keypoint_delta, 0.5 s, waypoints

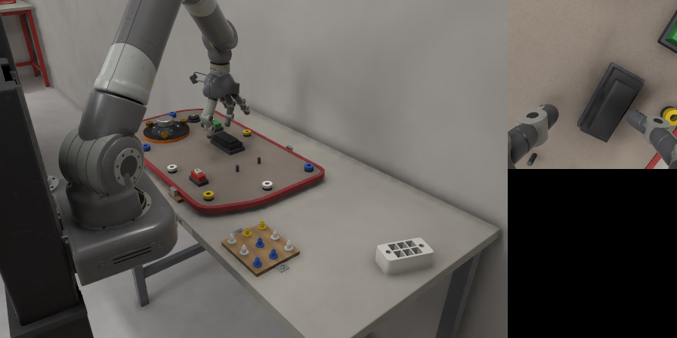R -119 546 1275, -6 100 2, 47 1 88, 77, tips 0 -51 176, 30 121 160, 0 49 178, -30 125 157. Base. Camera 1516, -1 48 87, 100 2 0

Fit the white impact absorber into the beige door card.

R602504371464501539551501465t500500500i500503497m500500500r500500500
